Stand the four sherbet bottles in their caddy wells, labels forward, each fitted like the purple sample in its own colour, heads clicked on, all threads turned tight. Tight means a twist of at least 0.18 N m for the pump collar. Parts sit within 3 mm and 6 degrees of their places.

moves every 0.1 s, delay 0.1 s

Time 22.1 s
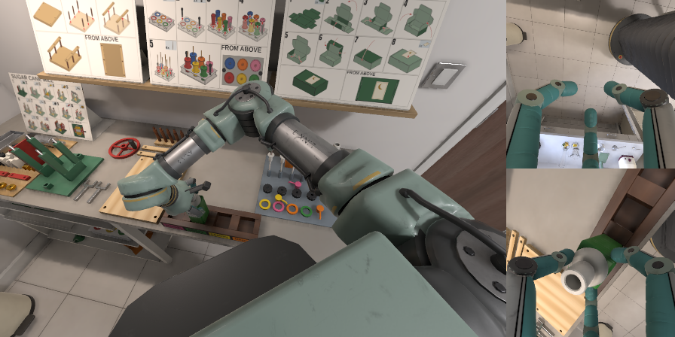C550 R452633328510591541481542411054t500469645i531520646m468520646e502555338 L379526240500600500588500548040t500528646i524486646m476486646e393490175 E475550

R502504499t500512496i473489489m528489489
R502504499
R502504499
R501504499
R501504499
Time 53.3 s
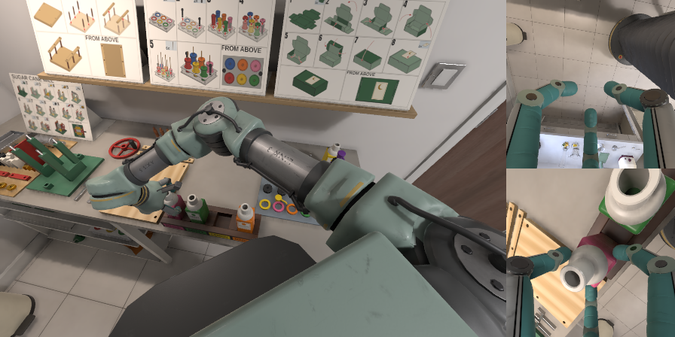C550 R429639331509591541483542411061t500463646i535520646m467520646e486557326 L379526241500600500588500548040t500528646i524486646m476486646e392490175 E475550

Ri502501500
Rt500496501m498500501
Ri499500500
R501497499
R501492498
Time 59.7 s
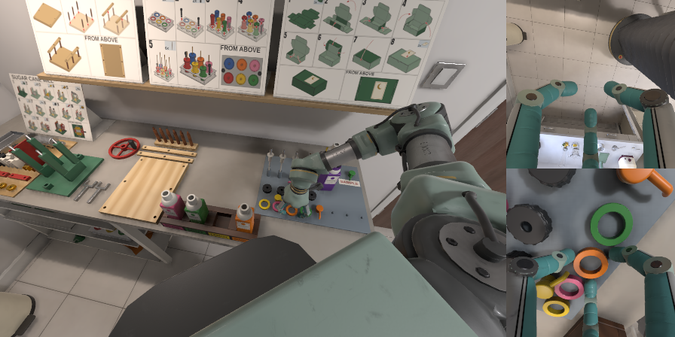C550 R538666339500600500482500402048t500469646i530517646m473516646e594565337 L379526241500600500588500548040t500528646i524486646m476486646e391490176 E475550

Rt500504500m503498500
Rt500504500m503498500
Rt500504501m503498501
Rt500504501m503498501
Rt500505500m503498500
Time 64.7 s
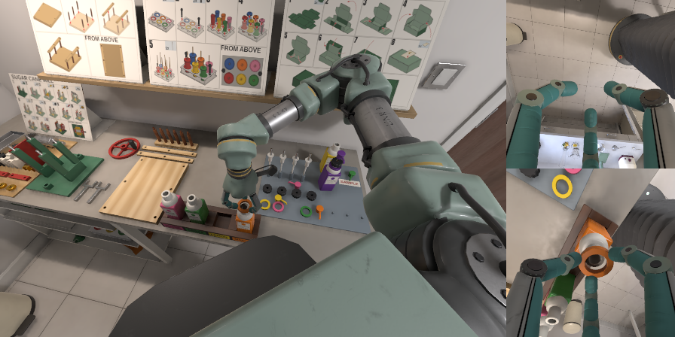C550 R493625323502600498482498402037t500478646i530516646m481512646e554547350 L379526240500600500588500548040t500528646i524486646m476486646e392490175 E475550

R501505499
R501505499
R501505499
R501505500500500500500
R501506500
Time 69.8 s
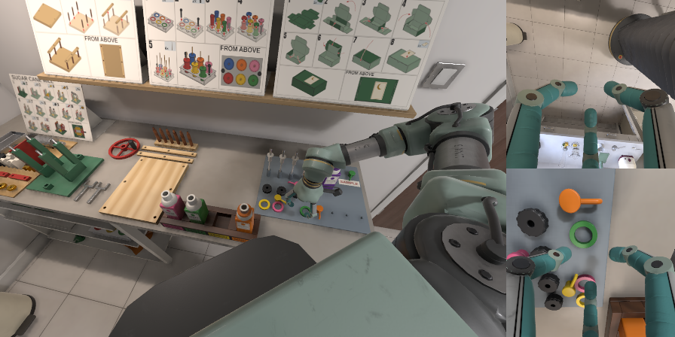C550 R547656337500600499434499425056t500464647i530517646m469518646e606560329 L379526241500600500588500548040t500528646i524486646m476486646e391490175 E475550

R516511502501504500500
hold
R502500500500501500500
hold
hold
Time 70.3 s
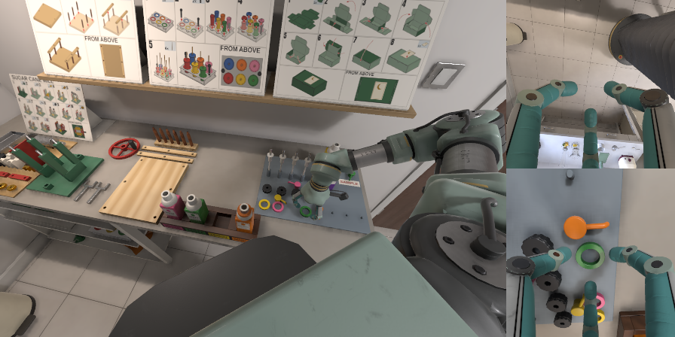C550 R553660338500600499430500428056t500464647i530517646m469518646e610562325 L379526241500600500588500548040t500528646i524486646m476486646e391490175 E475550

R500499499
hold
hold
R499499498
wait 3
R500502499
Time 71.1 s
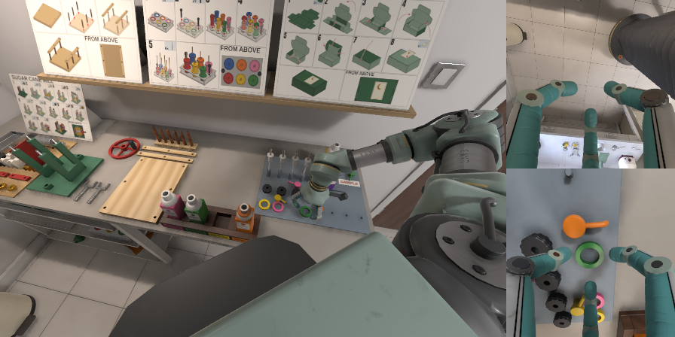C550 R552660338500600499430499428056t500464647i530517646m469518646e610562325 L379526241500600500588500548040t500528646i524486646m476486646e391490175 E475550

R500507499
R500513500
R500516500
R500515500e492506506
R500511500
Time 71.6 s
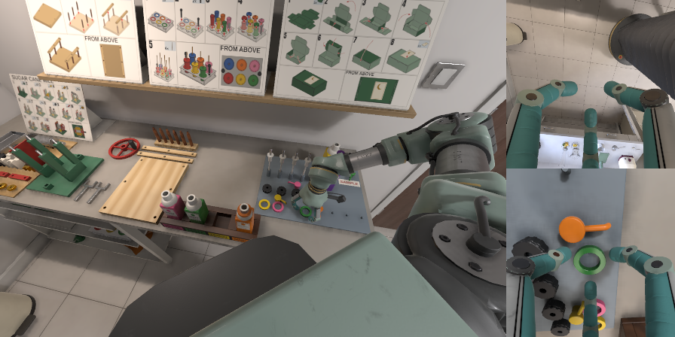C550 R552666338500600499430499428056t500464647i530517646m469518646e607565327 L379526241500600500588500548040t500528646i524486646m476486646e391490175 E475550

R500506499
hold
hold
Rt500505501i497498501m503498501
Rt500505500
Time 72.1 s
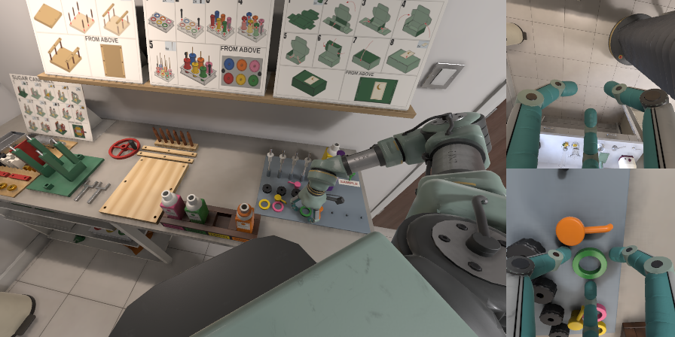C550 R552667338500600500430500428055t500464646i530517646m469518646e607565328 L379526241500600500588500548040t500528646i524486646m476486646e391490176 E475550

Rt500505500i496498501
Rt500506500i495498500m504497500
Rt500505500i495498500m505498500
Rt500505500i495498500m505498500
Rt500506500i496498500m505498500
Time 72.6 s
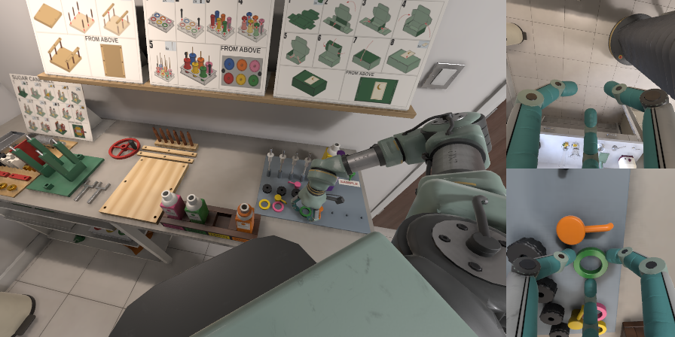C550 R552667338500600500430500428044t500471647i526515647m473515647e607565328 L379526241500600500588500548040t500528646i524486646m476486646e391490176 E475550

Rt500506500i496497500m504497500
Rt500502499i498498499m502499499
Rt500506497i493496497m507496497
Rt500509496i488493495m511493495
Rt500511496i487492495m512493495
R501499499
R501492499
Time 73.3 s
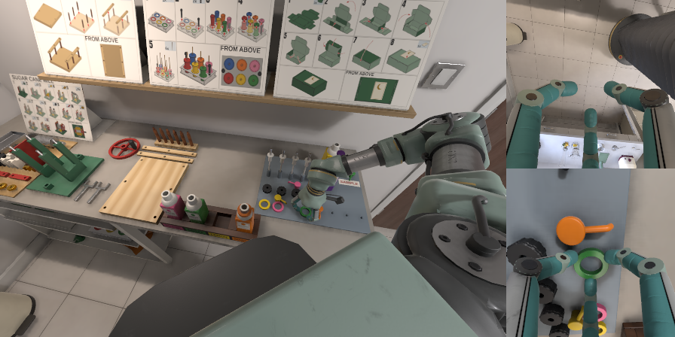C550 R552667338500600500430500428039t500473646i524514646m476514646e607565328 L379526241500600500588500548040t500528646i524486646m476486646e391490176 E475550

R497483499
R489473500
R475469501
R459468503
R448469504e461493530
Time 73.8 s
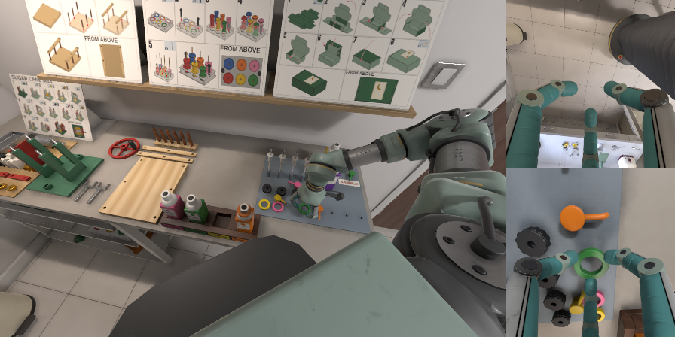C550 R546658338500600500430499428039t500473646i524514646m476514646e604562330 L379526241500600500588500548040t500528646i524486646m476486646e391490175 E475550

R442469504
R442469505
R442468504
R443468504
R442468504499499500500
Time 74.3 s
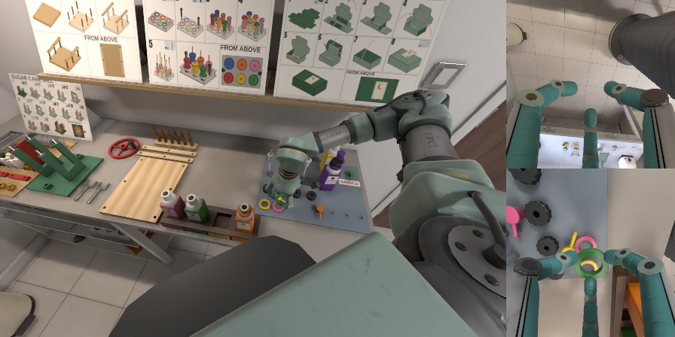C550 R522645340500600499430500428039t500473646i524514646m476514646e584558342 L379526241500600500588500548040t500528646i524486646m476486646e392490175 E475550

R442470503
R441470503e443487517
R441472500e443485514
R440473496m512495496
R440476491
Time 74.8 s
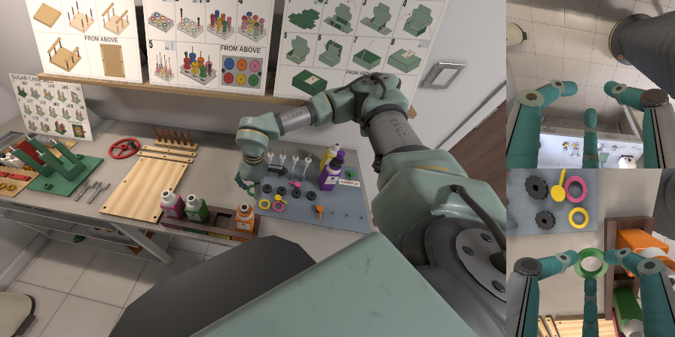C550 R498633342500600499431499428039t500473646i524514646m476514646e565554349 L379526240500600500588500548040t500528646i524486646m476486646e392490175 E475550

R440478486501500501500
R440481482
R440484480501501501500
R441488479
R445493480
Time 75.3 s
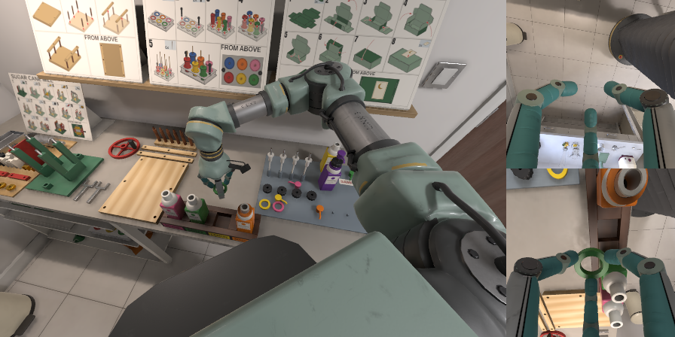C550 R468623335500600499430500428038t500474646i524514646m477514646e533549349 L379526240500600500588500548040t500528646i524486646m476486646e392490175 E475550

R454498482
R467501487
R481502492
hold
hold
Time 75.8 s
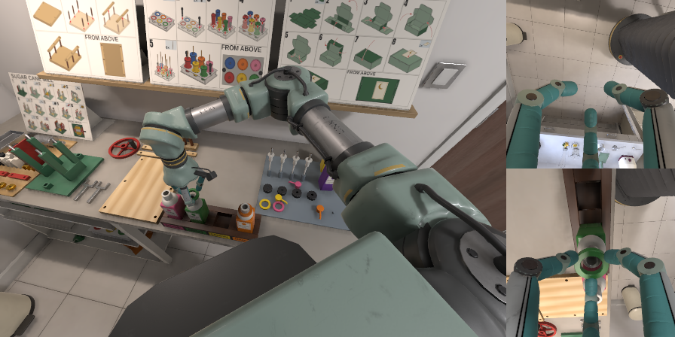C550 R452623329500600499430500428038t500474646i524514646m477514646e520550346 L379526240500600500588500548040t500528646i524486646m476486646e393490175 E475550

hold
hold
R501499499
hold
Rt500509497i486492494m511494496
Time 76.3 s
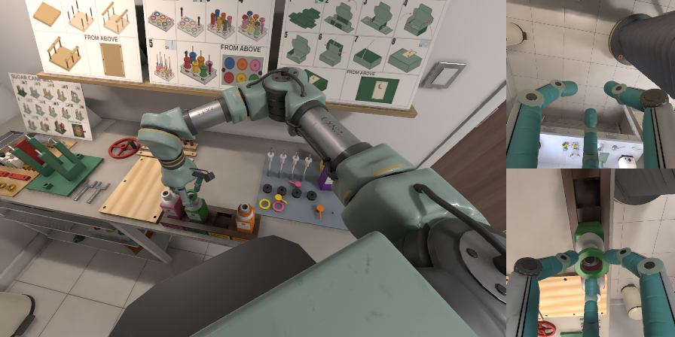C550 R451623329500600500430499428038t500474646i524514646m477514646e518551345 L379526240500600500588500548040t500528646i524486646m476486646e392490175 E475550

R502499500
hold
R503498500500500499500
hold
hold
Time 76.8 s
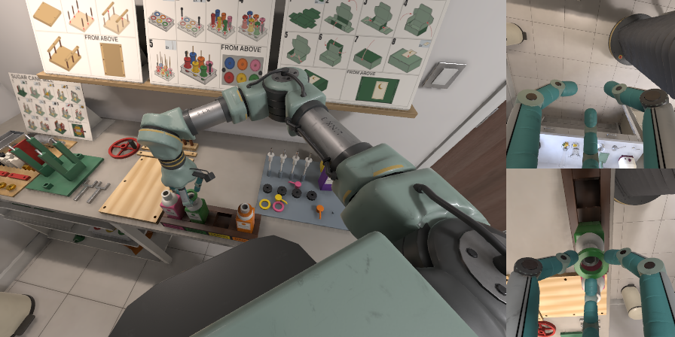C550 R451623329500600499430500428038t500474646i524514646m476514646e518550345 L379526240500600500588500548040t500528646i524486646m476486646e392490175 E475550

R501499499
hold
R502501500
R502503501499500501500
R502505501
R502505500
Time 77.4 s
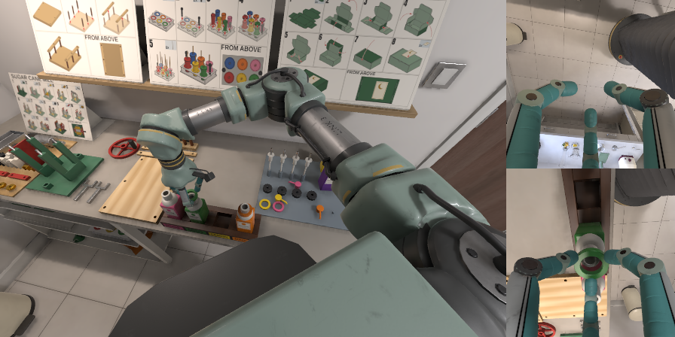C550 R451624329500600499430499428038t500474646i524514646m476514646e519552346 L379526240500600500588500548040t500528646i524486646m476486646e392490175 E475550

R501505499
R501505499
R501505499
R502505499
R502505499
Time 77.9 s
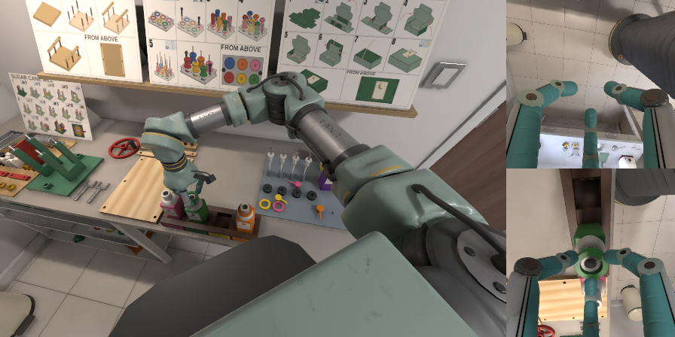C550 R451627329500600499430499428038t500474646i524514646m476514646e519554345 L379526240500600500588500548040t500528646i524486646m476486646e392490175 E475550

R502506499
R501506500
R501505499
R501505499
R501505499
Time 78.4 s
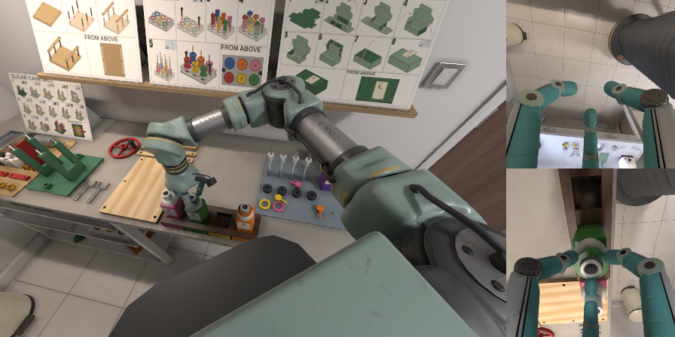C550 R451630329500600499430499428038t500474646i524514646m476514646e518555345 L379526240500600500588500548040t500528646i524486646m476486646e392490175 E475550

R501505499
R502504499
R502503499
hold
R501499499
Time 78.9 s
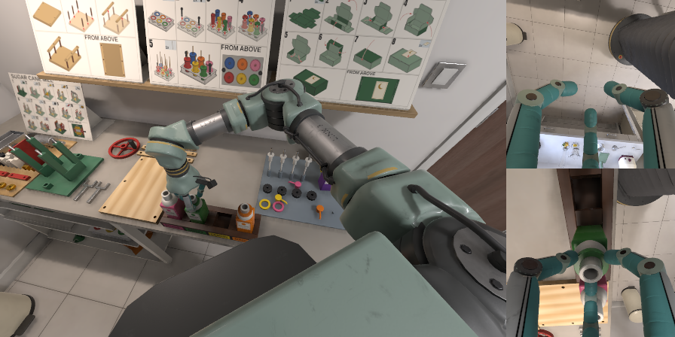C550 R451632329500600499430499428038t500474646i524514646m476514646e518557345 L379526240500600500588500548040t500528646i524486646m476486646e392490175 E475550

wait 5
R502499500t500507498i490495496m508496497
Rt500502499i496498499m503499499
Rt500499500i501500500m499500500
Rt500498500i502501500m498501500
Rt500497500i503501500m497502500
Rt500496500i503502500m497502500
Rt500495500i503502500m497502500
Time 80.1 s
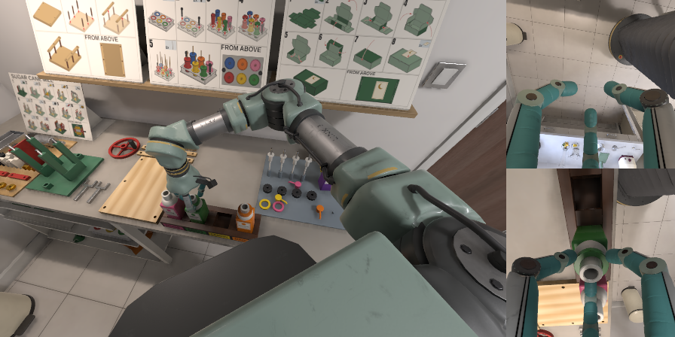C550 R451632329500600499430499428045t500470646i527515646m473516646e519557345 L379526240500600500588500548040t500528646i524486646m476486646e392490175 E475550

hold
R501497499
R501492499i501500500
R502484499t500496500i504502500m496502500
R505476501500496500500
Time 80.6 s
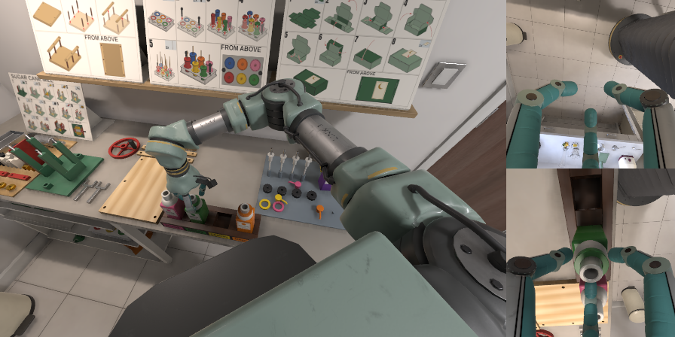C550 R451631329500600499430499428052t500466646i529517646m471517646e518556345 L379526240500600500588500548040t500528646i524486646m476486646e392490175 E475550

R510472504500490500500
R520476509500477501500
R530484514500465501500
R538495518500454501500
R542503519500449501500
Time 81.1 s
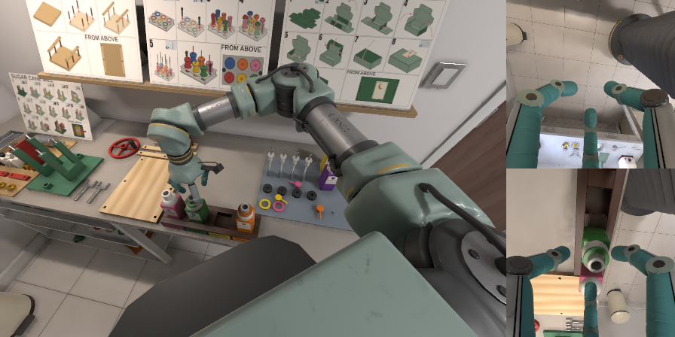C550 R457622332499600499449499414060t500462646i533519646m467519646e525548347 L379526240500600500588500548040t500528646i524486646m476486646e393490175 E475550

R543511519500446501500
R542516518500445501500
R542519517500445501500
R541520517500445501500
R542521516500445501500
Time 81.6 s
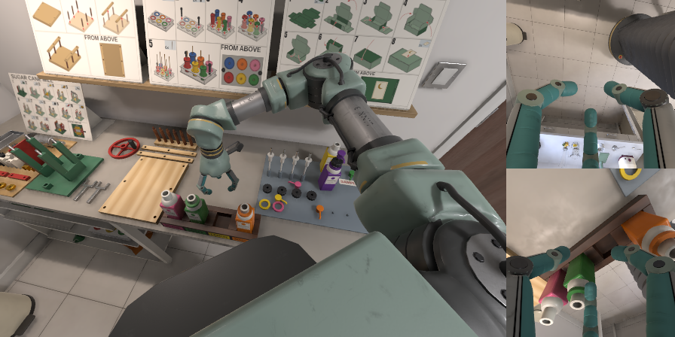C550 R474627340499600498527498404060t500462646i533519646m467519646e541546350 L379526240500600500588500548040t500528646i524486646m476486646e392490175 E475550

R542522515500444501500
R542523511501444501500
R542523507501445501500
R541524502501445501500
R541525498501445501500e525500497
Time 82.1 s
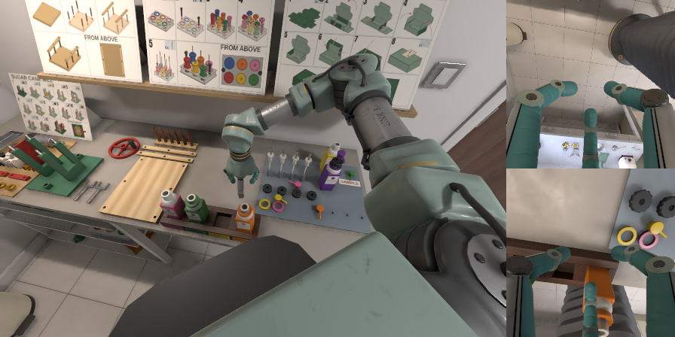C550 R492637347500600498590499457060t500462646i533519646m467519646e556547350 L379526240500600500588500548040t500528646i524486646m476486646e392490175 E475550

R541526494501445501500e526506496
R542526491501445501500e530512495
R542527489500445501500e535523492
R541526490501445500500e534523491
R539526490501447500500e534525489
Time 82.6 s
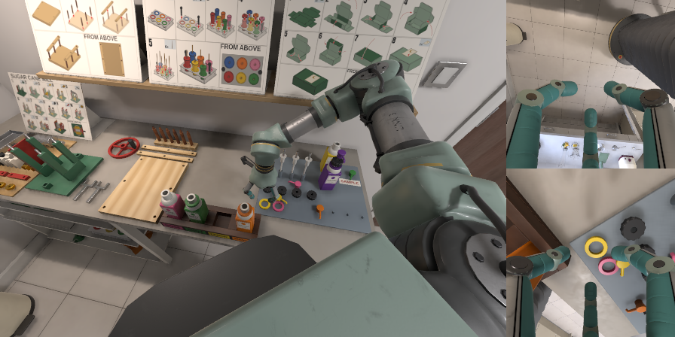C550 R512650344499600498589501546060t500462646i533519646m467519646e573552347 L379525240500600500588500548040t500528646i524486646m476486646e392490175 E475550

R535524491501451500500e530521489
R527518492500462500500e524518490
R518512494500474500500
R510505496500486500500
hold
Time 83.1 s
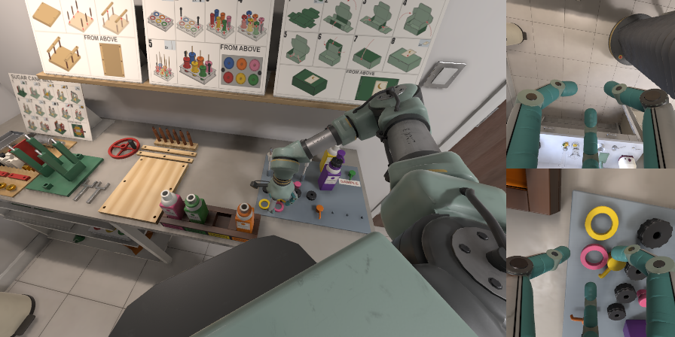C550 R524659341500600499549501587060t500462646i533519646m467519646e581559344 L379525240500600500588500548040t500528646i524486646m476486646e392490175 E475550

hold
hold
hold
R501503499
R501507499
R501513499
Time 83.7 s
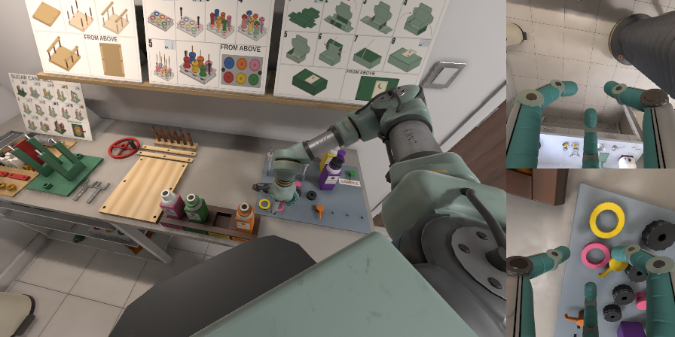C550 R525659341500600499544501590060t500462646i533519646m467519646e582559343 L379525240500600500588500548040t500528646i524486646m476486646e392490175 E475550

R500516500
R500516500
R500512500501500500500
R501507499
hold
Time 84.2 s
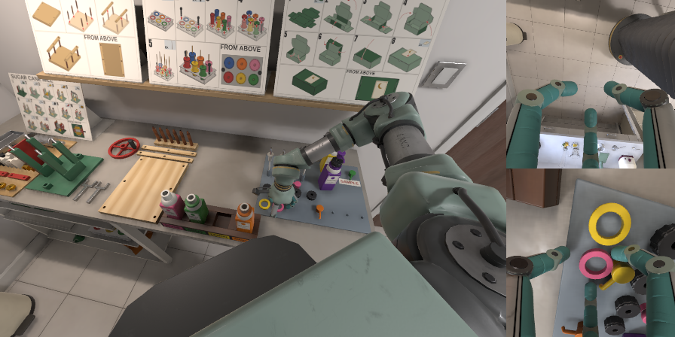C550 R525666341500600500544500590059t500462646i532518646m467519646e580564343 L379525241500600500588500548040t500528646i524486646m476486646e392490175 E475550

Rm500500501
Rt500503501i498498501m503499501
Rt500504501i497498501m503498501
Rt500505500m504498500
Rt500506500i496497500m504497500
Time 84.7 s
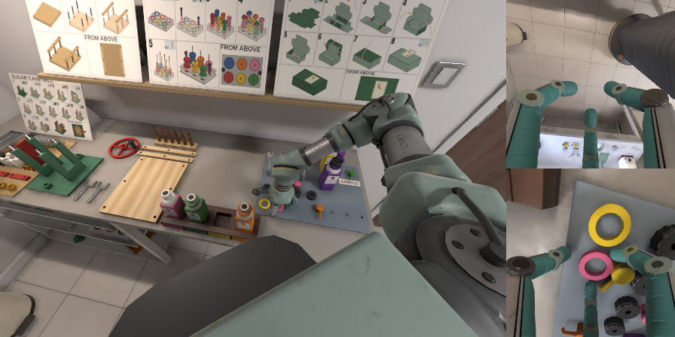C550 R525666342500600500544500590055t500465647i531518647m469518647e580564344 L379526241500600500588500548040t500528646i524486646m476486646e392490176 E475550

Rt500506500i496497500m504497500
Rt500506500i496497500m504498500
Rt500506500i496497500m504498500
Rt500506500i496498500m504498500
Rt500506500i500501500m500501500
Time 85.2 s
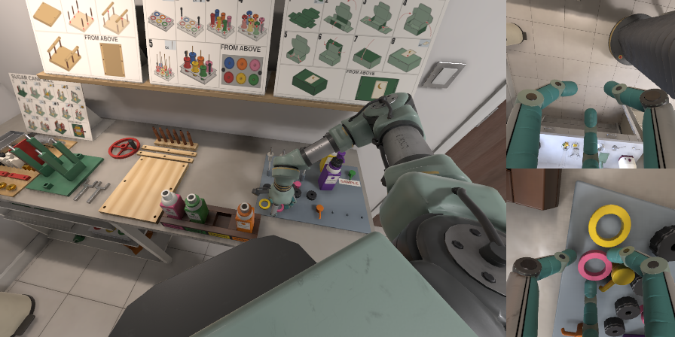C550 R525666342500600500544500590045t500473647i528515647m472516647e580564344 L379526241500600500588500548040t500528646i524486646m476486646e392490176 E475550

Rt500506500i500501500
Rt500506500
Rt500506500
Rt500506500
Rt500502499i500499500m500499500
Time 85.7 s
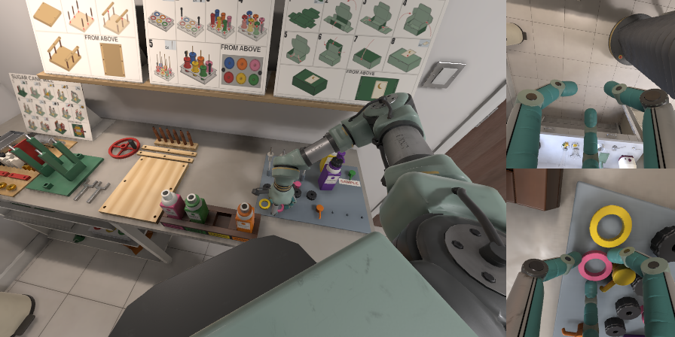C550 R525666341500600500544501590042t500479647i528517647m472517647e580564344 L379526241500600500588500548040t500528646i524486646m476486646e392490176 E475550

Rt500504498i494496498m506496498
Rt500507496i489494496m511493496
R502501500t500510496i487493496m514493496
R502496499i488494496
R500488500
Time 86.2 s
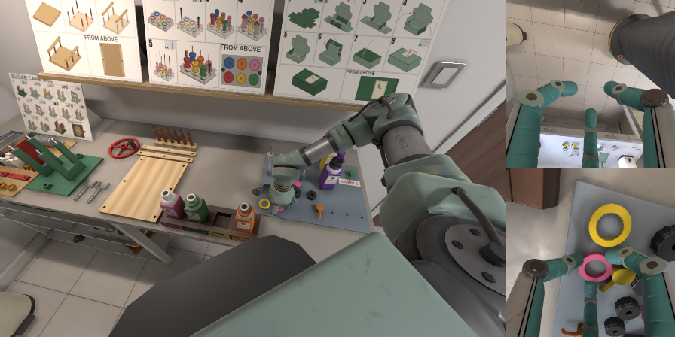C550 R525666341500600500544500590038t500481646i526515646m472516646e580564344 L379526241500600500588500548040t500528646i524486646m476486646e392490176 E475550

R494475501i489495496
R486465504500501501500
R473460507499501501500
R461459509
R452460510499500500500t500508497m514492495
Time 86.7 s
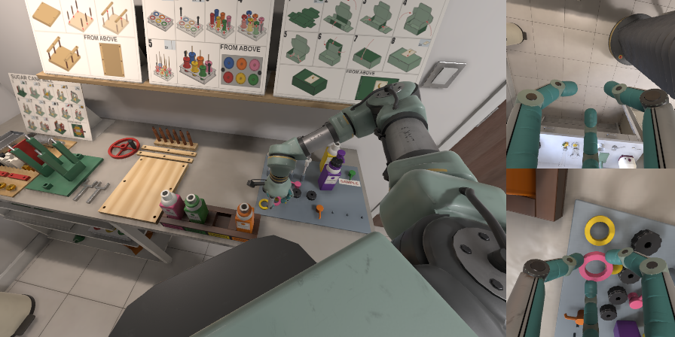C550 R518654343499600499545501589037t500481646i525515646m472516646e579558345 L379525240500600500588500548040t500528646i524486646m476486646e392490175 E475550

R449462509499500500500
R447464505
R446466499
R445469493
R445470490i488496496m514493495
